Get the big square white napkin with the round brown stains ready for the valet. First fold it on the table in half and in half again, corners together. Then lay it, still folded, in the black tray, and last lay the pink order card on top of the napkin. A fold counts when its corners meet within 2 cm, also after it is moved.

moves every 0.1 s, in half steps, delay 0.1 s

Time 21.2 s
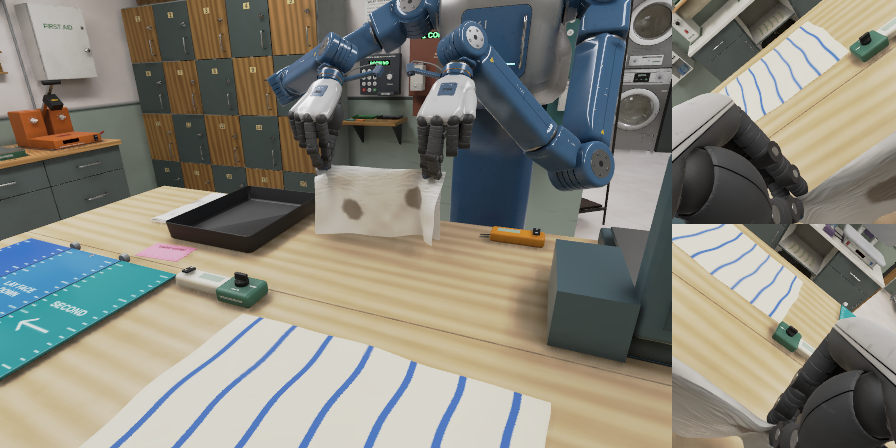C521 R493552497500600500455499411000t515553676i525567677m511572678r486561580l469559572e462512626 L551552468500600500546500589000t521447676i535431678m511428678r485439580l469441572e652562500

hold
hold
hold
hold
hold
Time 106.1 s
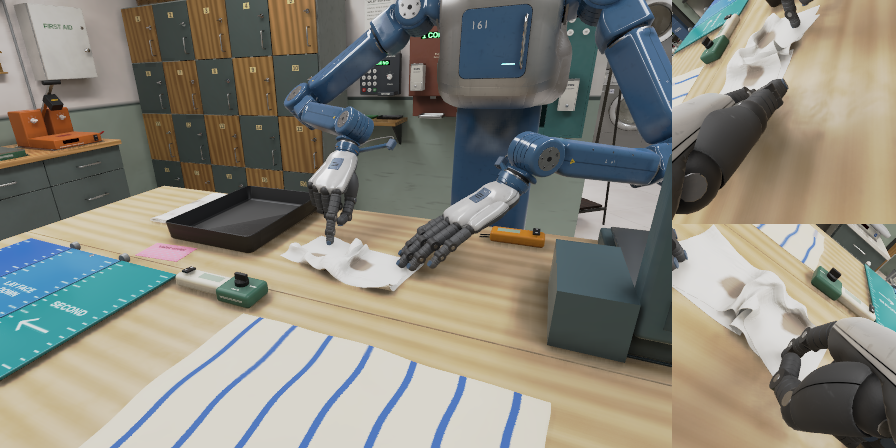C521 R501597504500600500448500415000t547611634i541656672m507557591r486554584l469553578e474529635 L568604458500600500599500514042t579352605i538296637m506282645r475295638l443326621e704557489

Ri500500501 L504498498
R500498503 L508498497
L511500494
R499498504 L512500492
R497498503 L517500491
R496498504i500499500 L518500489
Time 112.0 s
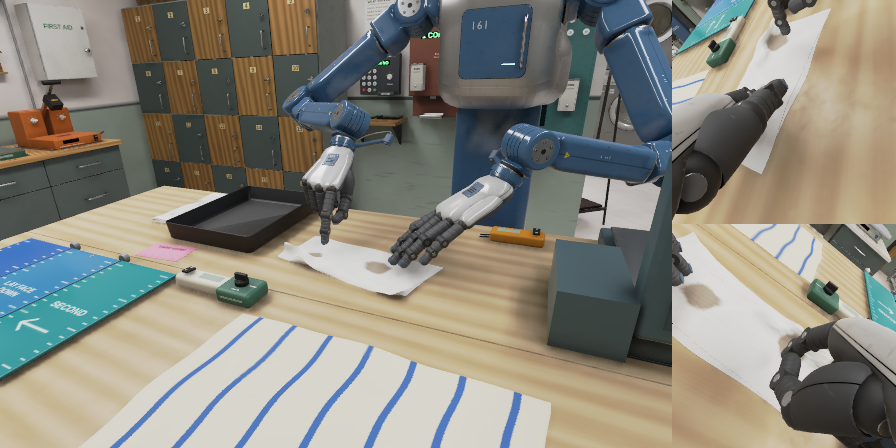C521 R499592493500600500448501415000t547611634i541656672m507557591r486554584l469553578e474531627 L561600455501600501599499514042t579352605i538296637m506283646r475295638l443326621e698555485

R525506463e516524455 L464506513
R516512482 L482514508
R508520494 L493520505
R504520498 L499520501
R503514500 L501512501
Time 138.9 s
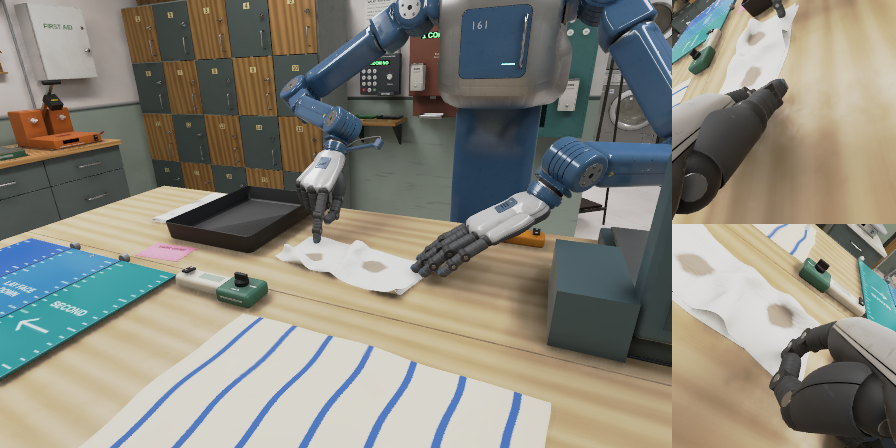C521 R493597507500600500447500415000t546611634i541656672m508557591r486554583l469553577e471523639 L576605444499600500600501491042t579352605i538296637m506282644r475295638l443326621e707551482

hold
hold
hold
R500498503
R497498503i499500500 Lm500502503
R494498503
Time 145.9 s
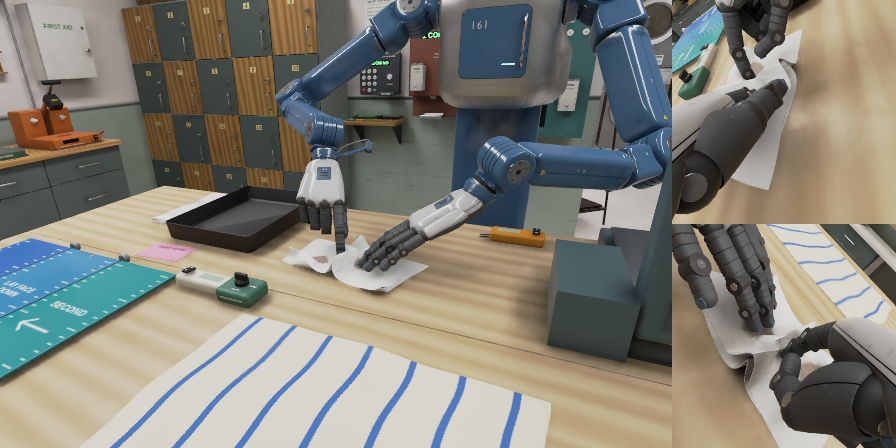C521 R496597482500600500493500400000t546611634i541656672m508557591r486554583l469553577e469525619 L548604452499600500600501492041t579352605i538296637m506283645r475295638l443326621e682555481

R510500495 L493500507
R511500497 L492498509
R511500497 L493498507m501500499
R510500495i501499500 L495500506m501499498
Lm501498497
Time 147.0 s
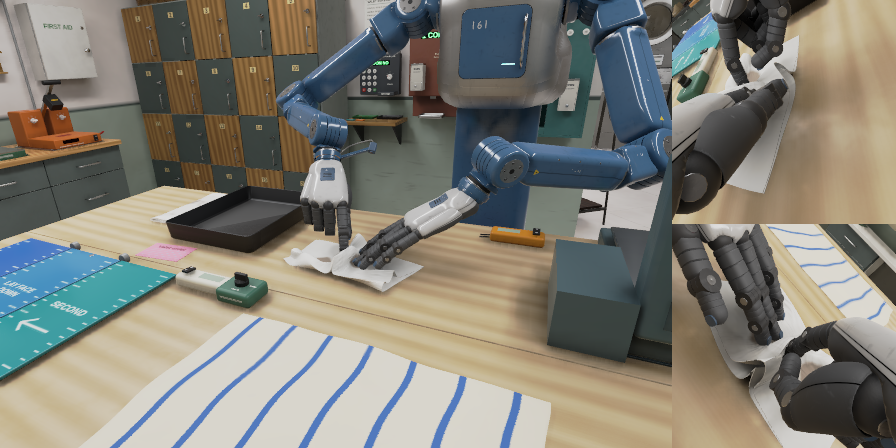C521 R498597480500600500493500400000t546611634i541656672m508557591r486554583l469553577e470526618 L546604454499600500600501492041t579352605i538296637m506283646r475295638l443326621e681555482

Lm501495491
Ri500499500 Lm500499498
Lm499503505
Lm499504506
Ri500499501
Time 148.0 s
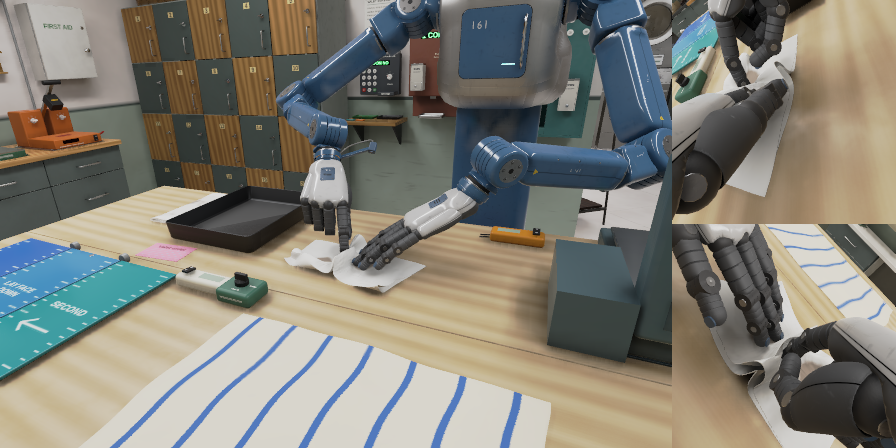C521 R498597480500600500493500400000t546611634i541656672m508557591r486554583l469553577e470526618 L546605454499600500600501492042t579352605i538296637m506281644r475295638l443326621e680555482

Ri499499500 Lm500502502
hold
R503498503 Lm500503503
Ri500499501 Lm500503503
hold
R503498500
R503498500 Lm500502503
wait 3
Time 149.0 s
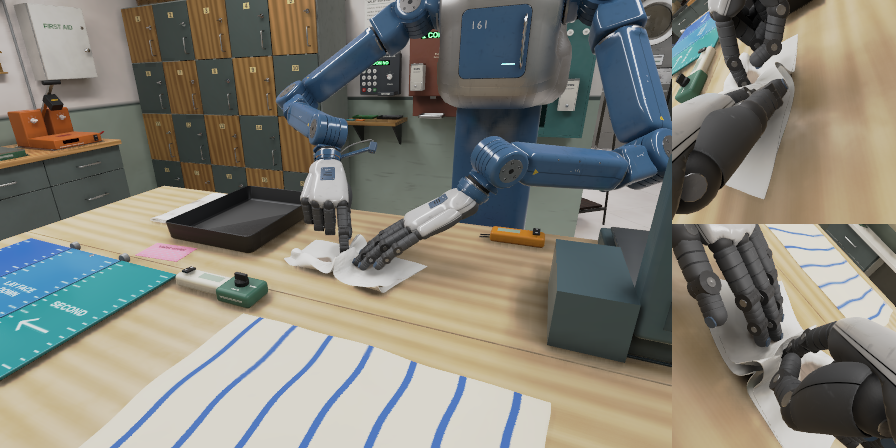C521 R498597480500600500493500400000t546611634i541656673m508557591r486554583l469553577e469526618 L546605454499600500600501492042t579352605i538296637m506282645r475295638l443326621e680555482

R500498503 L506500500
R496498504 L508500497
R493498507 L514500494m500503503
R492498509i500499500 L515500492
R491498510 L517500491
R488498510 L517500491
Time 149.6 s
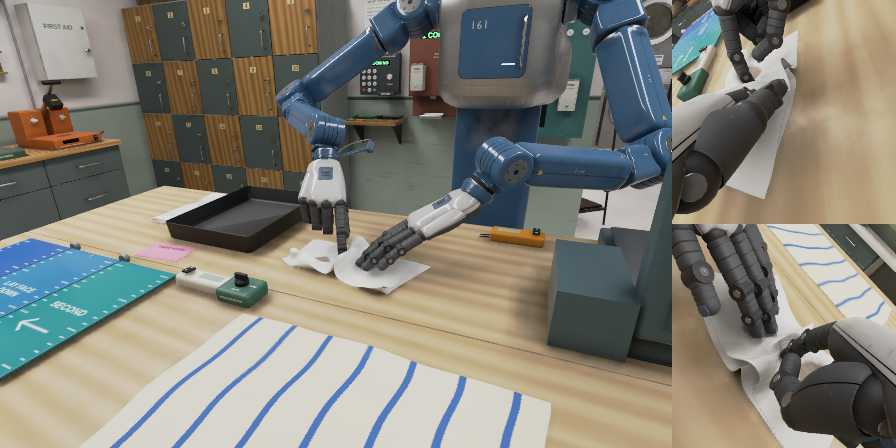C521 R497597482500600500493500400000t546611634i541656673m508557591r486554583l469553577e469525619 L548605453499600500600501491042t579352605i538296637m507282644r475295638l443326621e682555482

R488498510 L517500491m499503503
R490498508 L517500491
R493498507 L515500492
R495498506 L513500495
hold
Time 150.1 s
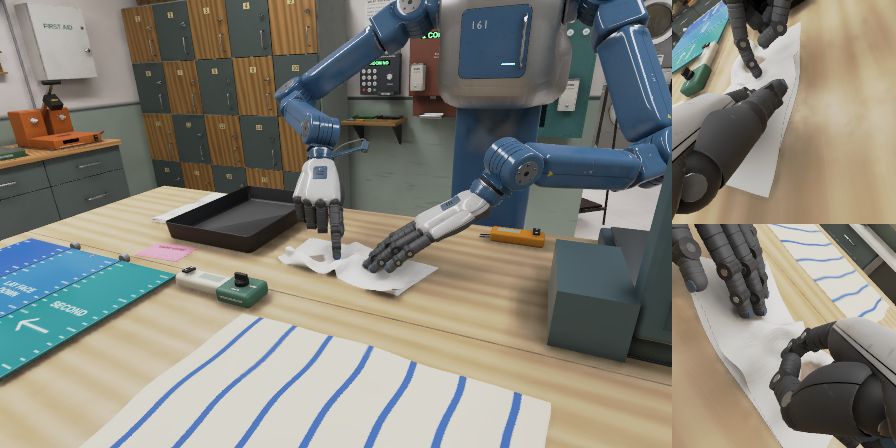C521 R493597484500600500493500400000t546611634i541656672m508557591r486554583l469553577e468523622 L551605450499600500600501491042t579352605i538296637m506283645r475295638l443326621e685554481

Ri499499500 L504500501m499502503
hold
Ri499500500
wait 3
R500498503
R496498504
R493498507
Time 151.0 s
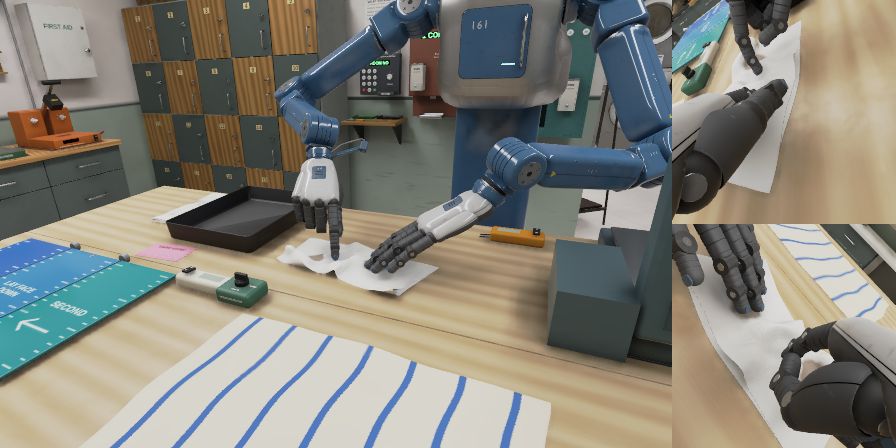C521 R493597484500600500493500400000t546611634i540656672m508557591r486554583l469553577e468523622 L552605450499600500600501491042t579352605i538296637m506282645r475295638l443326621e686554481

R492498509
R491498510
R490498508i500499501
R493498507
R495498506 L503500500
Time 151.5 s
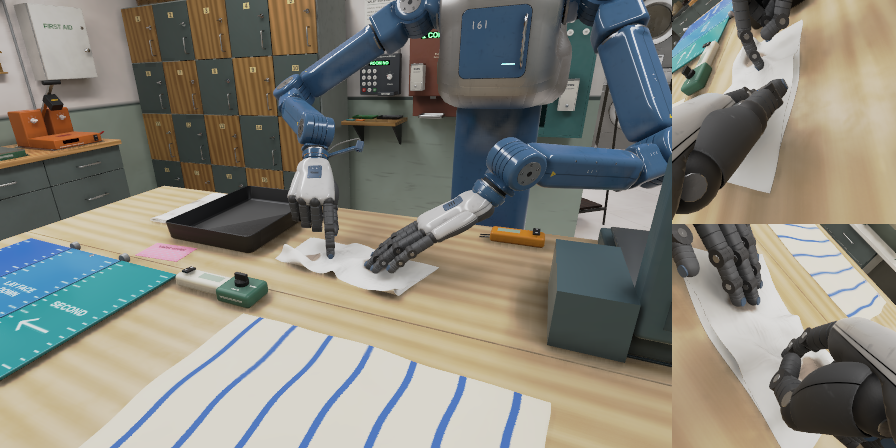C521 R490597486500600500493500400000t546611634i541656672m508557591r486554583l469553577e467521624 L552605450499600500600501491042t579352605i538296637m506282645r475295638l443326621e686554481

hold
Ri500499500
hold
hold
Lm499503502
hold
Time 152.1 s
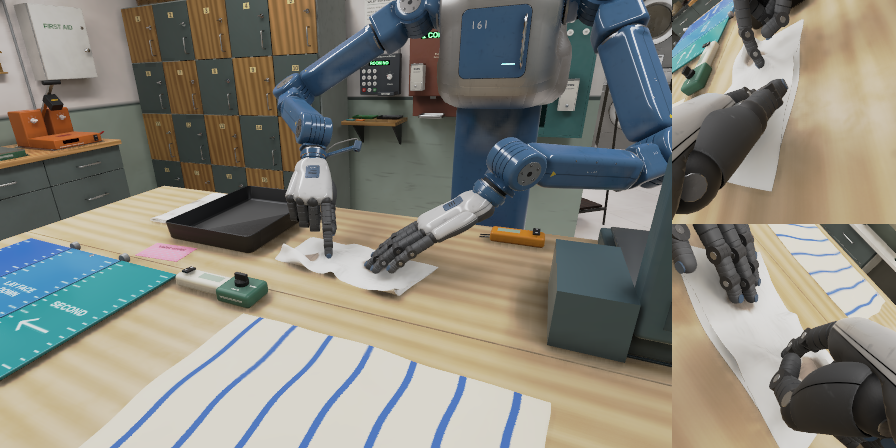C521 R489597487500600500493500400000t546611634i541656672m508557591r486554583l469553577e466520625 L552605450499600500600501491042t579352605i538296637m506282645r475295638l443326621e685554481

hold
Lm500503503
L501496501
R501492501 L501494501
R503488503 L503490500m500502503
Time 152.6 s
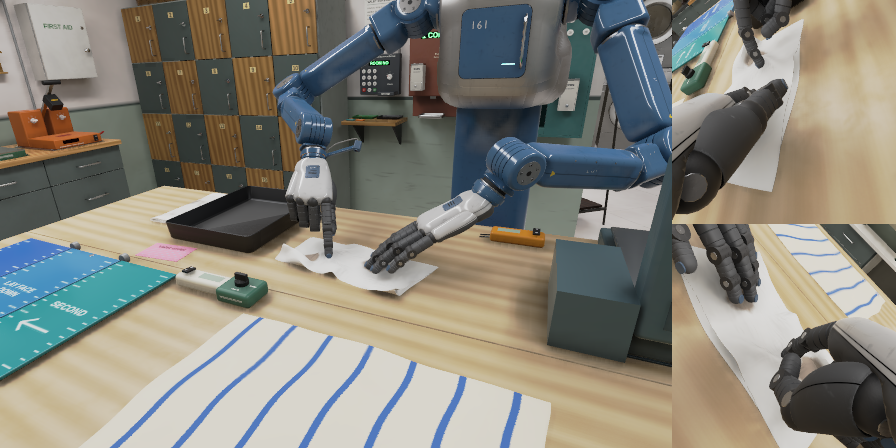C521 R489597487500600500493500400000t546611634i541656672m508557591r486554583l469553577e466520625 L552604450499600500600501491041t579352605i538296637m506283645r475295638l443326621e685554481

R503488500 L504488501
R507490498 L507490498m500500501
R513492495e499502486 L511494497m500498499
R513498495 L513498495m500498498
R508504497 L508504497
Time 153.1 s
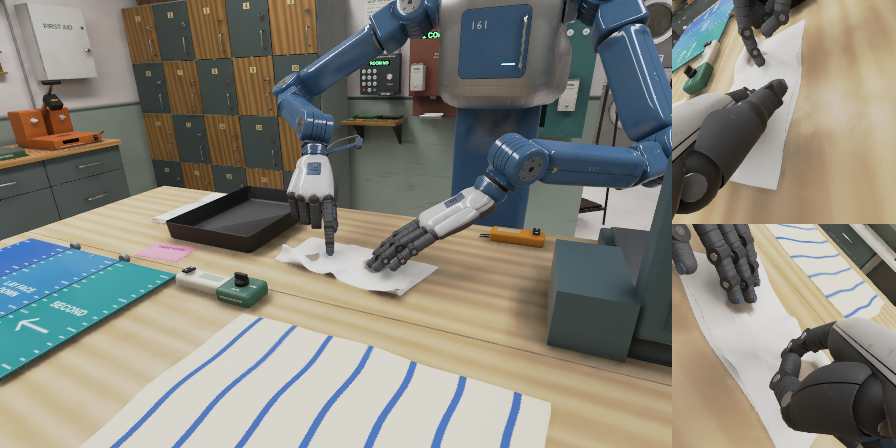C521 R490595486500600500493500400000t546611634i541656672m508557591r486554583l469553577e466520624 L553603449500600500600500492042t579352605i538296637m506283646r475295638l443326621e686553480

R504508501 L504506498
R503508503 L503506503
L503504503
R504500501
hold
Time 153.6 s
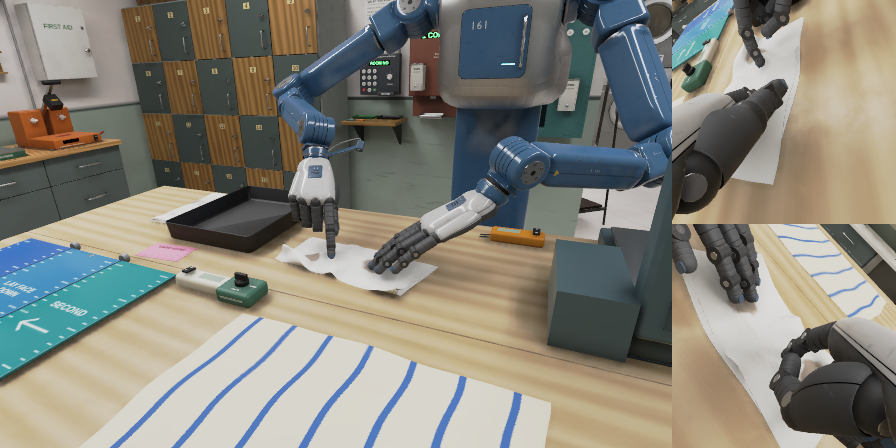C521 R491597486500600500493500400000t546611634i541656672m508557591r486554583l469553577e466521624 L554604449500600500600500492042t579352605i538296637m506282644r475295638l443326621e687554480

Ri500501500
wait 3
R504498498i500499500 L500500503
R508498497 L496500504m501502502
R511498494 L493498507
R514498494 L492498509
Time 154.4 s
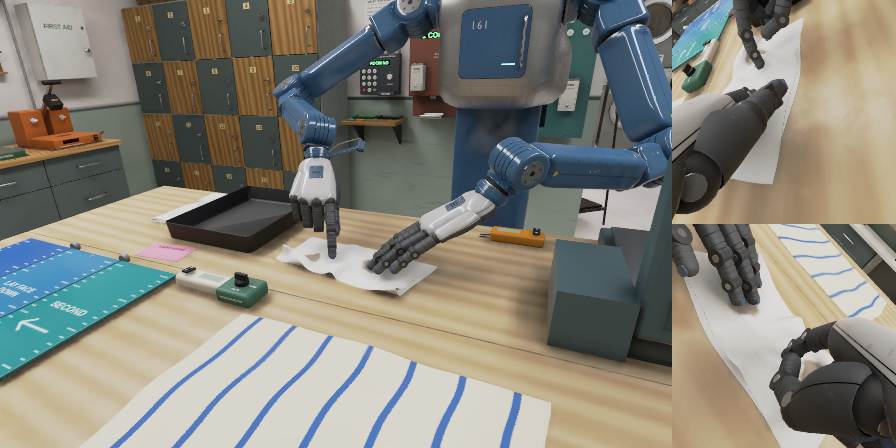C521 R491597485500600500493500400000t546611634i541656672m508557591r486554583l469553577e467521623 L553605449499600500600501492042t579352605i538296637m506282644r475295638l443326621e686554481

R515498492 L489500509
R515498492 L488500510
R515498492 L488498510
R514498494 L491498510
R513498495 L493500507
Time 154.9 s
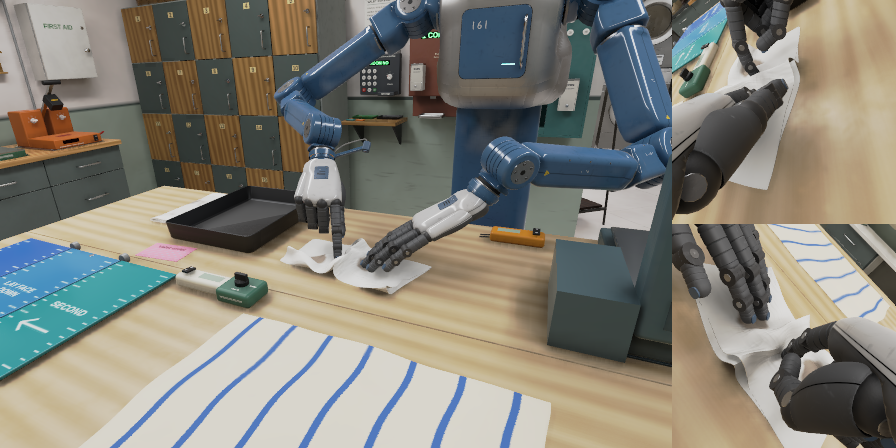C521 R495597483500600500493500400000t546611634i541656672m508557591r486554583l469553577e468523621 L550604452499600500600501492042t579352605i538296637m506282644r475295638l443326621e684554481

R510498495 L496500504
hold
L501498501
L501498501m500501502
hold
Lm500502502
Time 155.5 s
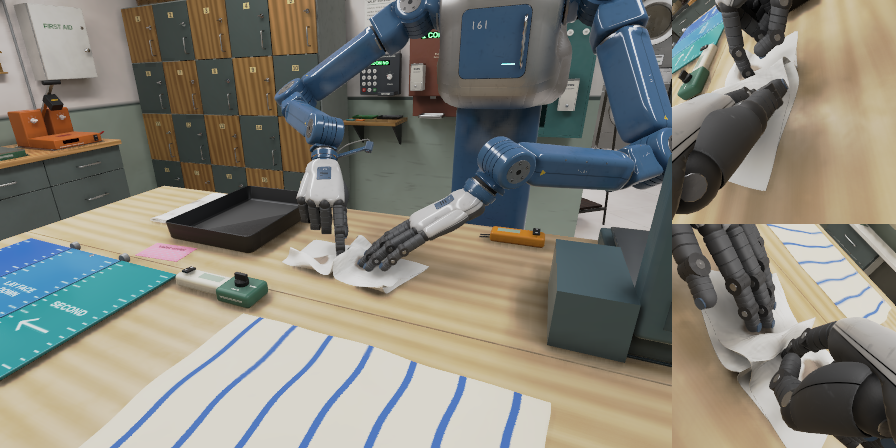C521 R496597482500600500493500400000t546611634i541656672m508557591r486554583l469553577e468524620 L549605452499600500600501492042t579352605i538296637m506282644r475295638l443326621e683555482

R504498501
Lm500502502
hold
Ri501500500
R501496501
R500484503 L504486501
R499470501 L506470500
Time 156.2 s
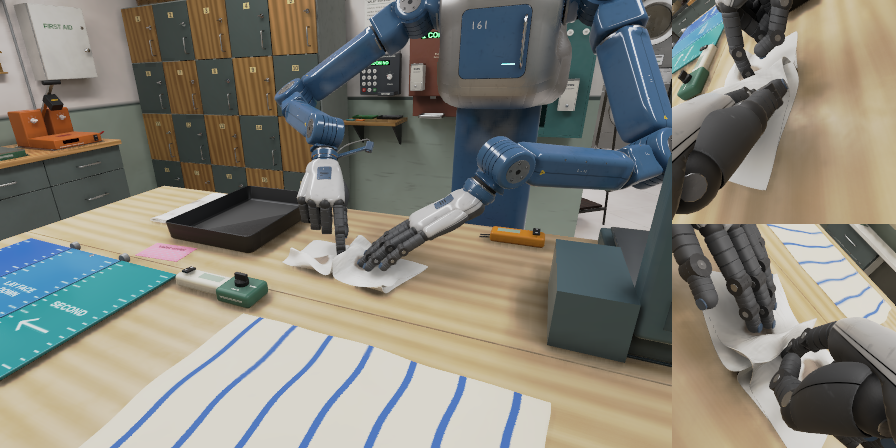C521 R496597482500600500493500400000t546611634i541656672m508557591r486554583l469553577e468524620 L548604452499600500600501492042t579352605i538296637m506282644r475295638l443326621e682555481

R499462501i499500500 L507462498m500500501
R501462501 L511462499m500499499
R503460497500494500500 L523456505500498500500m500499499
R502456491500488500500 L537448510500494500500
R504446487500482500500 L553436516501490499500
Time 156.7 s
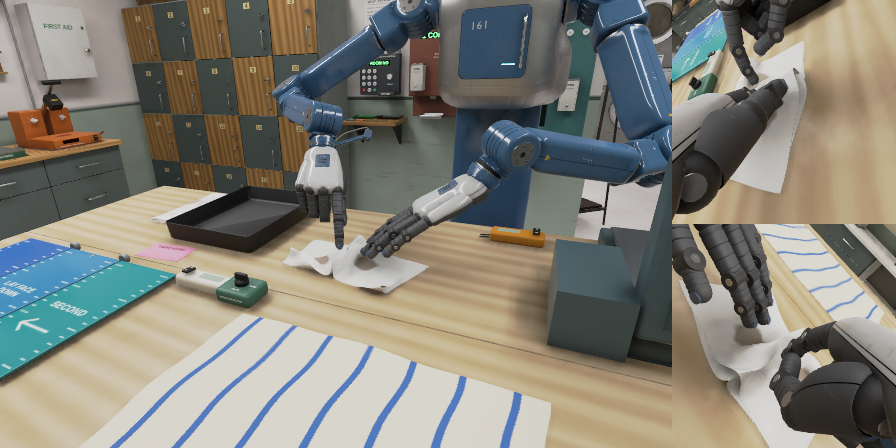C521 R495589482500600500495500400000t546611634i541656672m508557591r486554583l469553577e466521620 L551596452500600499600500492042t579352605i538296637m506283646r475295638l443326621e685553479

R505440483500478500500 L565426518501488499500
R505436483500476500500 L566422519501488499500
R505440483500478500500 L563428520501490499500
R504452487500484500500 L550442516501492496500
R502468491500490500500 L536460511501494496500
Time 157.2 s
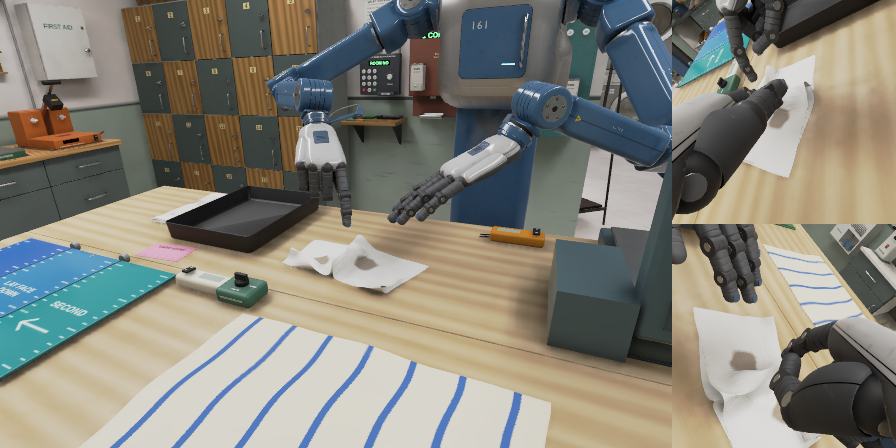C521 R496574478499600500514500401000t546611634i541656672m508557591r486554583l469553577e462514615 L566577457499600499600501502042t579352605i538296637m506282645r475295638l443326621e699550478

R503484497500494500500 L517478505
L507492501
R503498500
hold
hold
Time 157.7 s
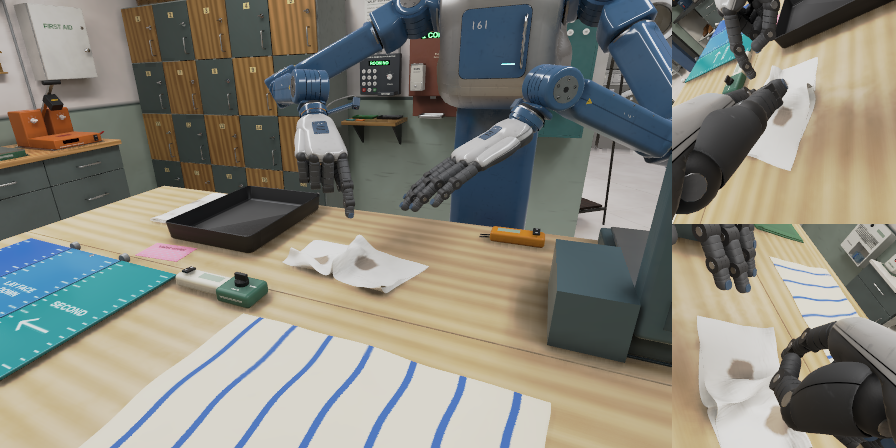C521 R496570477499600500519500402000t546611634i541656672m508557591r486554583l469553577e462513613 L571572458501600500600499505042t579352605i538296637m506282645r475295638l443326621e702549477

Rt500491512i499499501m500498506
Rt496463533i497497502m499501533r500500502
Rt486411545i495494504m499536574l501501502
Rt481397529i494494504m501582575r500502507l501500502
Rt481424508m502578546r500501506l501502505
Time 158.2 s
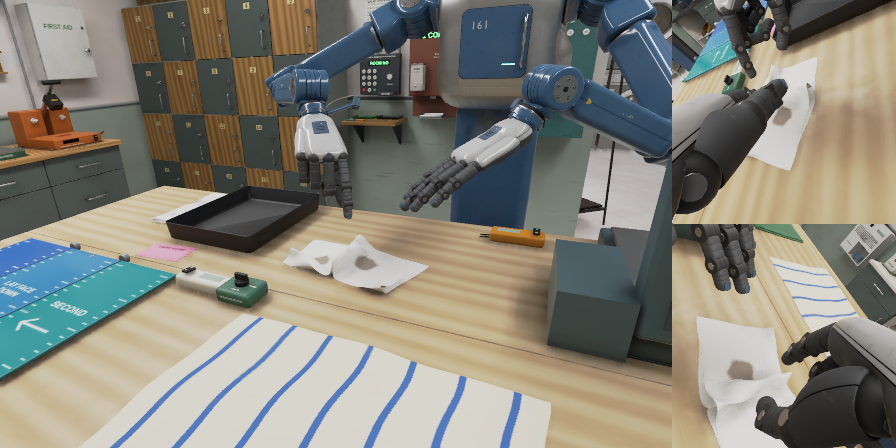C521 R496570477499600500519500402044t538548678i536652675m507573653r486554585l469553578e462513613 L571572458501600500600499505042t579352605i538296637m506282645r475295638l443326621e702549477

Rt487456494m502548510r500501504l501501504
Rm501523500r500501502
Rr500501502l500501502
hold
Rt500502500i500498500m500498499r499502502l500501502 L506496503
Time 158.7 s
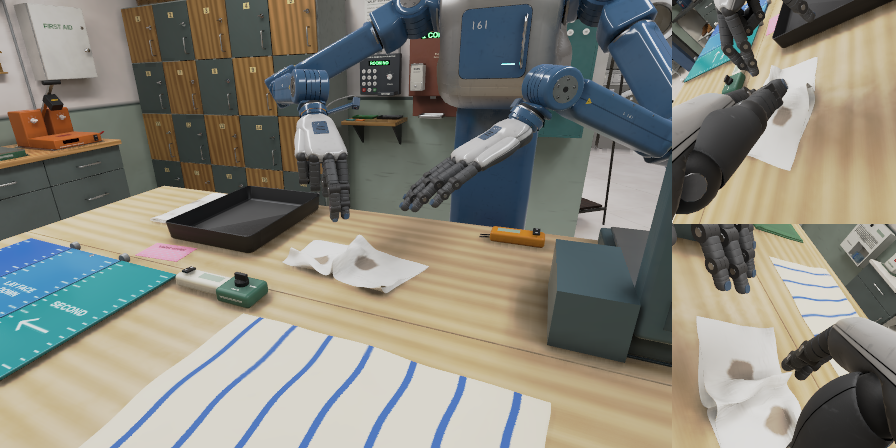C521 R496570477499600500519500402136t521485675i533647678m509649678r487556592l470555583e462513613 L571572458501600500600499505042t579352605i538296637m506282645r475295638l443326621e702549477

R505500494500494500500t500506501i500495500m500493499 L517492502
R509502487500486500500t500508501i500493500m500490500 L533484503
R516506477500476500500t500509501i501495499m500490501 L550476502501498501500e537494507
R518508471499468501500t500510500i501496498m500490500 L565470503501496501500
R520510466499466501500t500511500i500495499m500490500 L574468502500494500500
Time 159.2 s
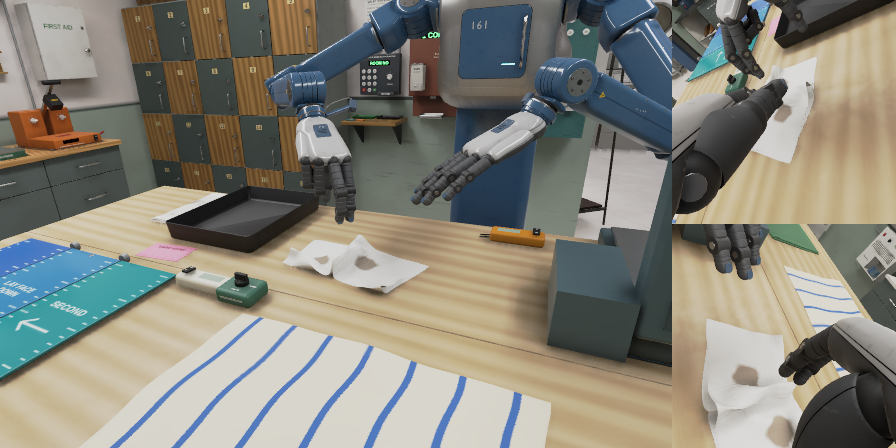C521 R498571473500600500532500405120t522495677i533635679m509637678r486557594l470556585e462514609 L578568458500600500600500506042t579352605i538296637m506282645r475295638l443326621e707548478

R517512467500466500500t500510500i500493499m500489500 L575468503
R517512467500464500500t500510500i500491500m500489500 L574468505501496499500
R517510467497464500500t500511500i500490500m500489500 L575466503501496499500
R518510468497464500500t500511500i500490500m500490500 L575466503501496499500
R518510468499466501500t500511500i500490500m500490500 L574466505501496499500
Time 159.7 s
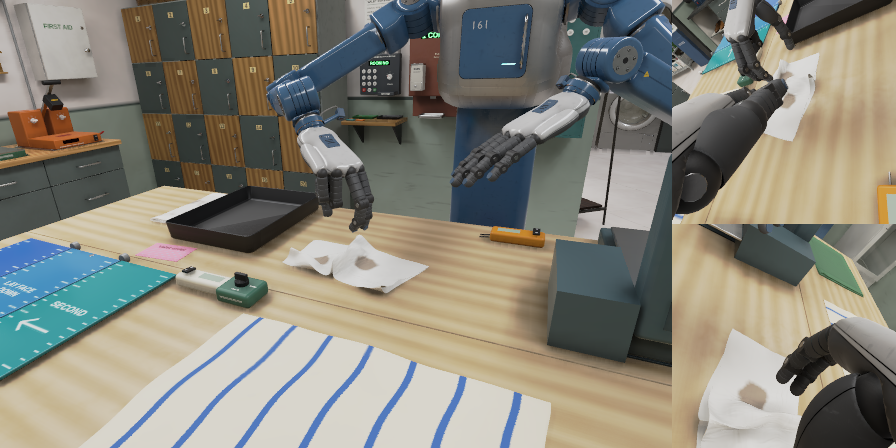C521 R502575463499600499561499421087t522513677i533622678m509619678r486557594l470556585e465517596 L598560458499600499599501510042t579352605i538296637m506282645r475295638l443326621e726542480

R518510468499466501500t500510500i500490500m500489500 L570468504501496499500
R516510471500470500500t500510500i500489500m500489500e518502438 L564470504501496499500
R512506478500478500500t500509500i500489500m500489500 L548478503
R506502487499486501500t500509500i500489500m500490500 L533486503
R504500496499492501500t500509500i500490500m500490500 L517492502
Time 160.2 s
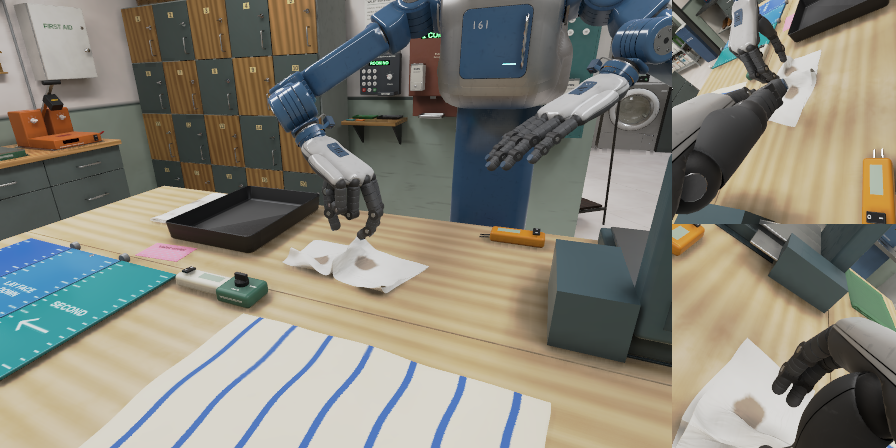C521 R506578456499600498580499440054t522528677i533605678m509602678r486557594l470556585e469518581 L613553459499600499599501513042t579352605i538296637m506282645r475295638l443326621e743532484

Rt500510500i500490500m500495500
Rt500508500i500495500m500495500
Rt500503500i500495500
Rt500501499
Rt500510497i499493498m500495498r500500497l501500497
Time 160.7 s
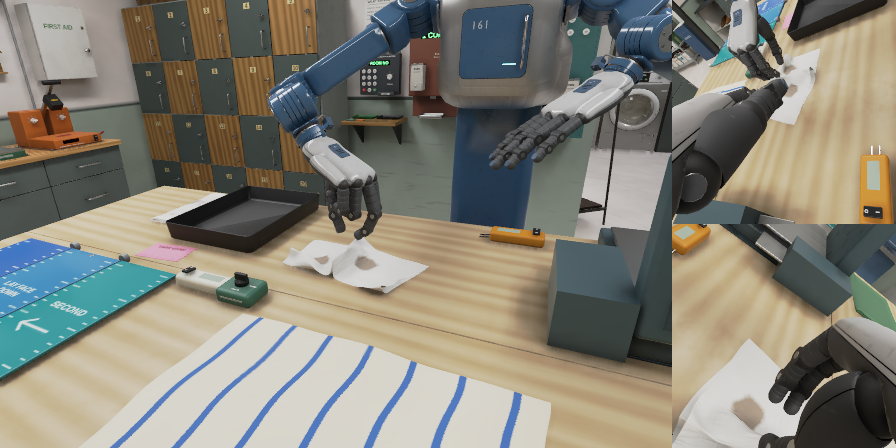C521 R506578455499600498581500442032t522539677i534593678m509592678r486557594l470556585e470518580 L614553459500600500599500513042t579352605i538296637m506282645r475295638l443326621e745531484

R497498503t500501500i500499500m500499500r501500500l501500500
Rt500505499i500497499m500497499r500500499l500500498 L500500503
Rt500496502i501503501m500503501r500500502l500500501 L500500503500498500500
L500498503
L500498503500500500500
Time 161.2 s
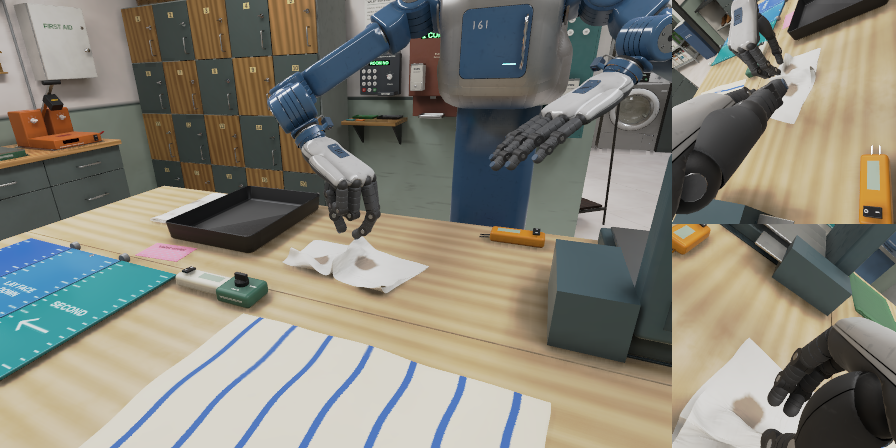C521 R505578455499600498581500442027t522543676i534590678m509591677r486557593l470556584e470518580 L614553459500600500599500514042t579352605i538296637m506282645r475295638l443326621e745531484

Rt500499500
hold
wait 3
R499510501t500504500i500496500m500496500
R497520500499498499500t500505500i500495500m500495500
R496526499500496497500t500505500i500495500m500495500
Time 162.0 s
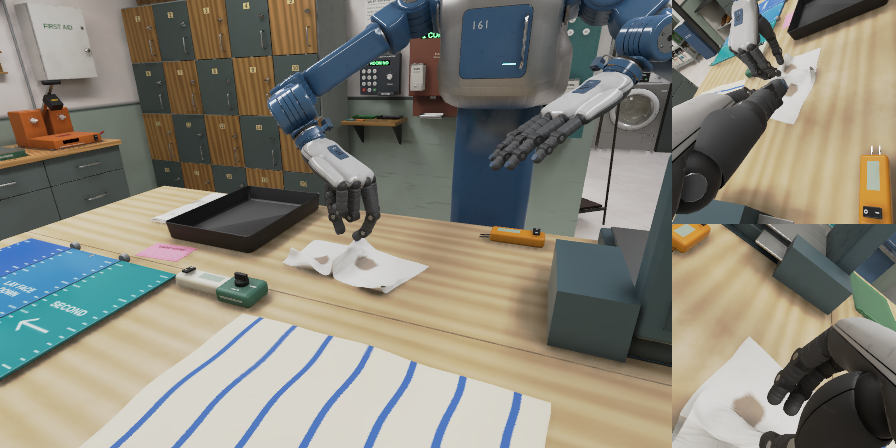C521 R505580455499600498581500442026t522543677i534590678m509590678r486557594l470556585e470519580 L614553459500600500599500514042t579352605i538296637m506282645r475295638l443326621e745531484

R496526499499496499500t500504499i499497499m500498499r500500499
R496526499499498499500t501513497i499494498m500494498r500501496l500500497
R497522500499498499500t499500500i500499500m500499500r499500500l501500500
R497512500t500505499i500497500m500497500r500500499l501500499
Rt499494501i500503501m500502501r500500502l500500502
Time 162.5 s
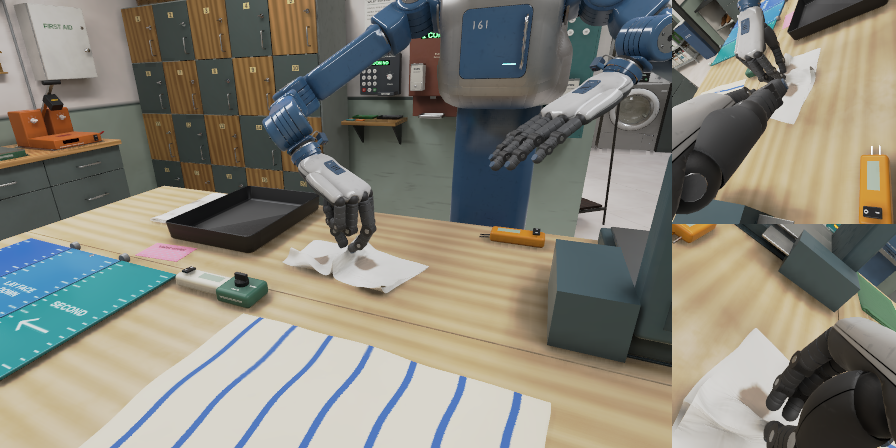C521 R504587454501600497583497444012t522551675i533584677m509584677r486557592l470556583e472522579 L614553459500600500599500514042t579352605i538296637m506282645r475295638l443326621e745531484

R501498501t500496501l500500501
hold
hold
hold
R500506503
R500516503
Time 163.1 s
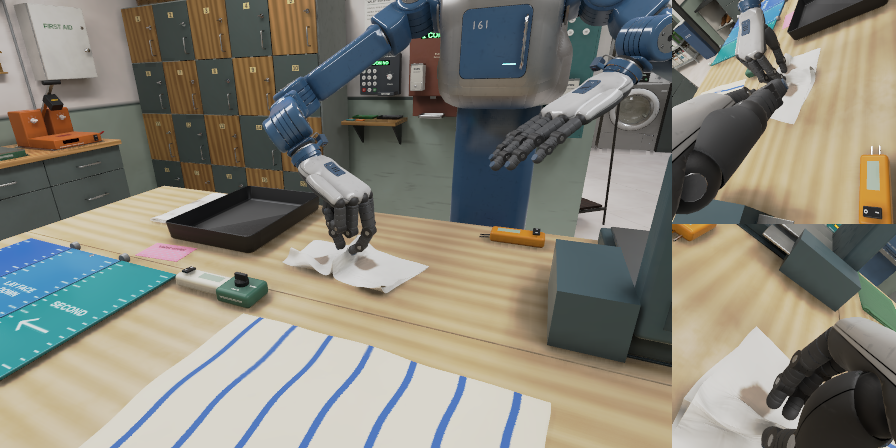C521 R504587454501600497583497444018t521547677i533586678m509586678r486557593l470556585e472522579 L614553459500600500599500514042t579352605i538296637m506282645r475295638l443326621e745531484

R503522503
R501520501
R501520501
R501518501
R501510501
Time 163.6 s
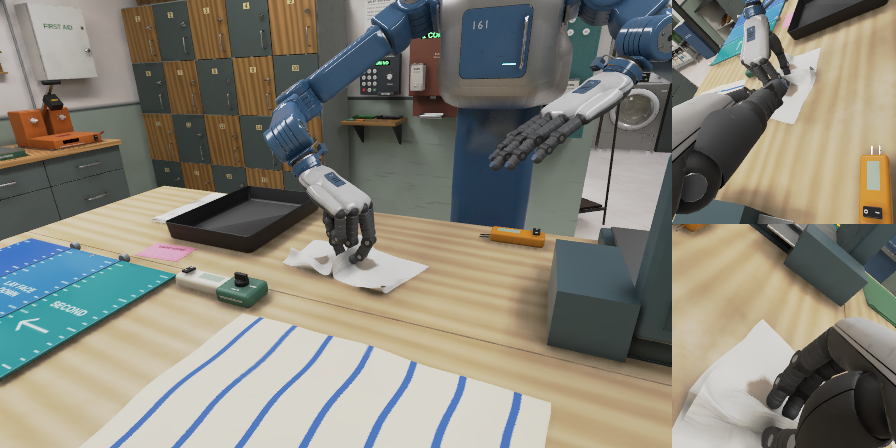C521 R504593454501600497583498444018t521547677i533586678m509586678r486557593l470556585e474524579 L614553459500600500599500514042t579352605i538296637m506282645r475295638l443326621e745531484

R501502501
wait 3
Rt500504500i500497500m500497500
Rt500505500i500495500m500496500
Rt500505500m500495500
Rt500504500i500495500m500495500
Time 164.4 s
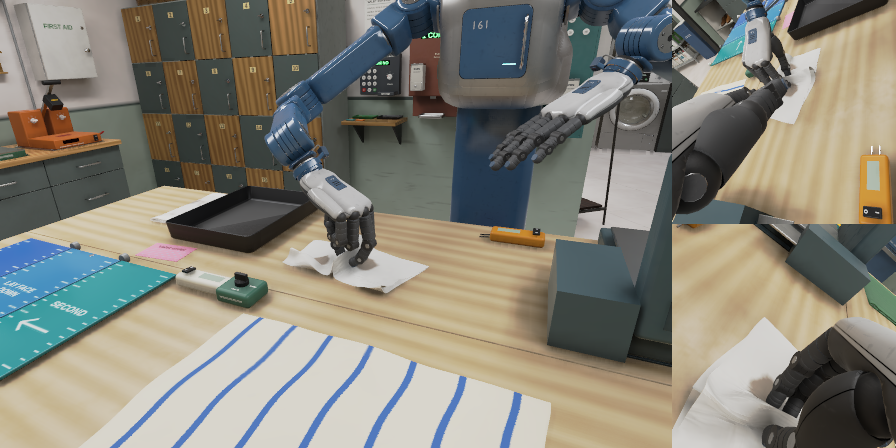C521 R504594454501600497583498444012t522550677i533584678m509583678r486557593l470556585e474525579 L614553459500600500599500514042t579352605i538296637m506282645r475295638l443326621e745531484

Rt500504500i500495500m500495500
Rt500504500i500495500m500495500
Rt500505500i500494500m500495500
Rt500506500i500494500m500494500
Rt500503499i500493499m500494499
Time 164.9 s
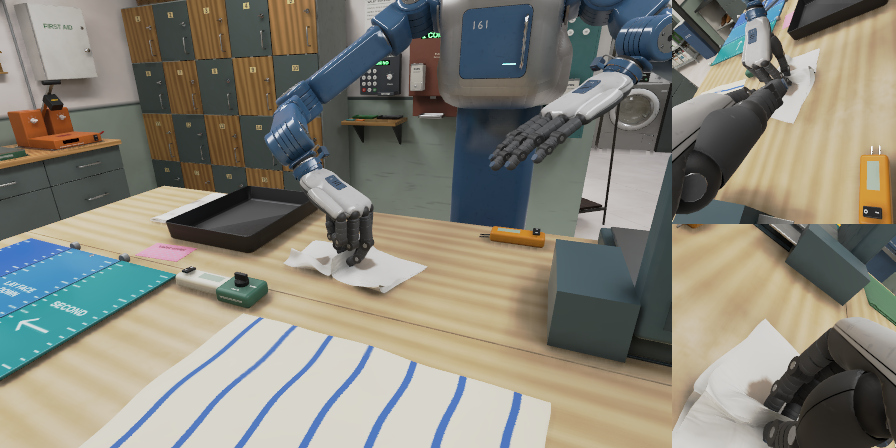C521 R504594454501600497583497444003t522553678i534577679m509577679r486557593l470556585e474525579 L614553459500600500599500514042t579352605i538296637m506282645r475295638l443326621e745531484

Rt500506498m500497499
Rt500511497i499494498m499495498r500500499l501500499
Rt500516496i498494498m499494497r500500496l501500496
Rt500515496
Rr500500496l501501496
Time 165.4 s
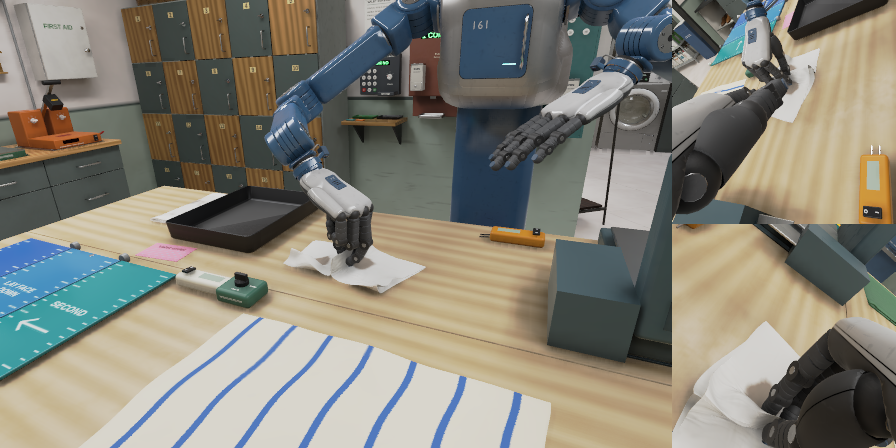C521 R504594454501600497583497444002t522552678i534574679m509575679r486557592l470556583e474525579 L614553459500600500599500514042t579352605i538296637m506282645r475295638l443326621e745531484

Rr500500496l501501496
Rr500501496
Rr500501496l500501497
R500492503r500501496l500501497
R500478503r499501496l500501497
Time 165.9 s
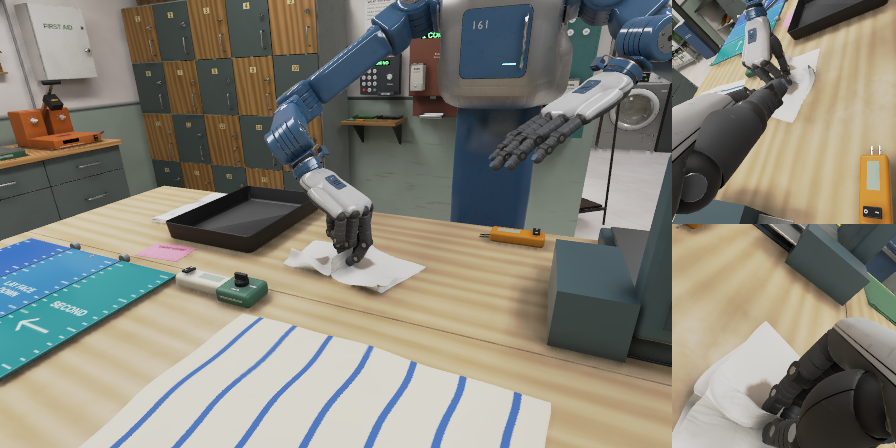C521 R504594454501600497583497444001t522552678i534574679m509575679r486558585l470557577e474525579 L614553459500600500599500514042t579352605i538296637m506282645r475295638l443326621e745531484

R499466501r499501497l500501497
R500460500r499501497
R501462501r500502498l500501498
R503462503
R500462503r500502499
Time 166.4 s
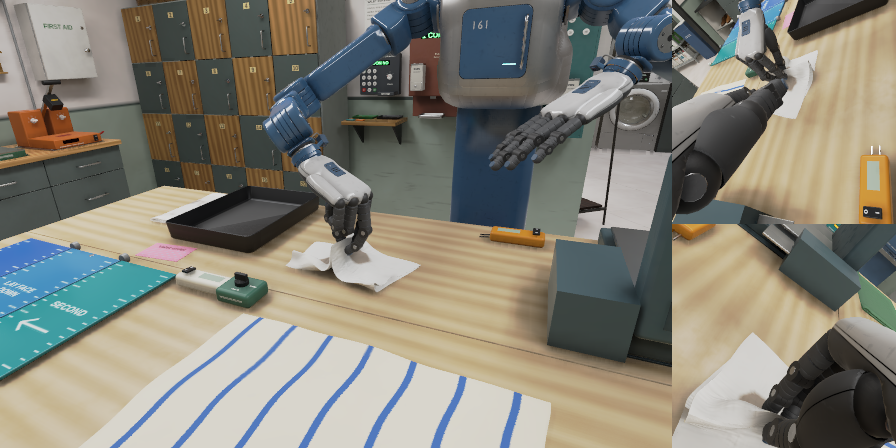C521 R504586454501600497583497444001t522552678i534574679m509575679r486559580l469559573e472522579 L614553459500600500599500514042t579352605i538296637m506282645r475295638l443326621e745531484

R499464501
R500472503
Re498490490
hold
hold
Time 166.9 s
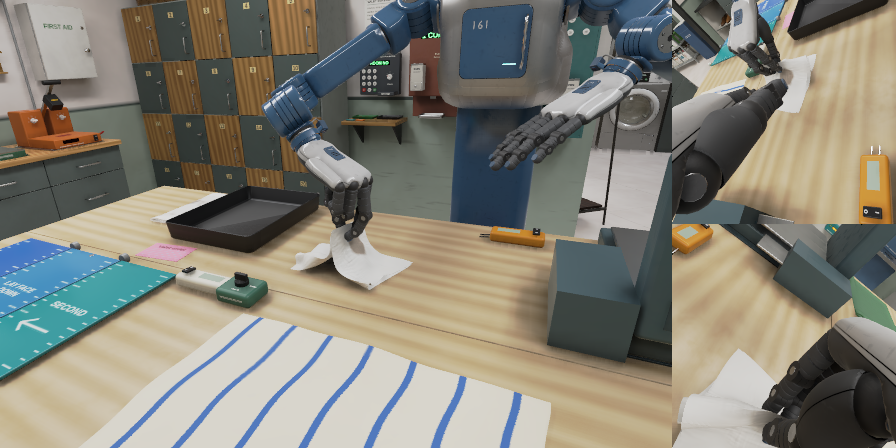C521 R504579454501600497583498444001t522552678i534574679m509575679r486561579l469559572e471519579 L614553459500600500599500514042t579352605i538296637m506282645r475295638l443326621e745531484

R501498501
hold
R501484501
R503462503
R504442504
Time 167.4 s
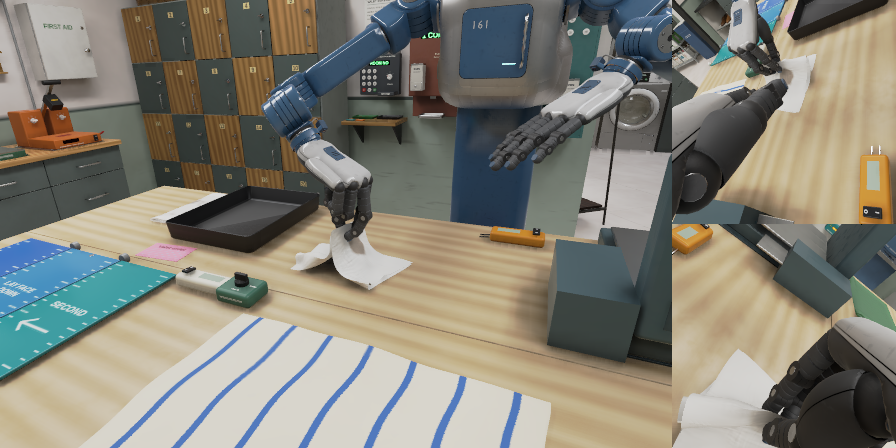C521 R504578454501600497583498444001t522552678i534574679m509575679r486561579l469559572e470519579 L614553459500600500599500514042t579352605i538296637m506282645r475295638l443326621e745531484

R506434503
R509430502500498500500
R512430505503496500500
R516432506503492500500
R522436509504488501500
